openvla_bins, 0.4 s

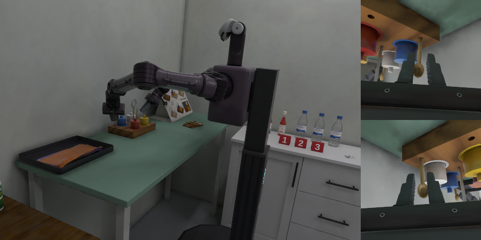R -245 -63 1720, -65 73 -21, 54 26 -80, 19. L -363 -10 1469, -17 50 85, -98 -5 -17, 19. Base. Camera 489, 8 -96 -25

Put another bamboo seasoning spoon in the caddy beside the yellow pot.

144 119 121 155 105 129 43 138 121 104 113 144 152 43 128 128 128
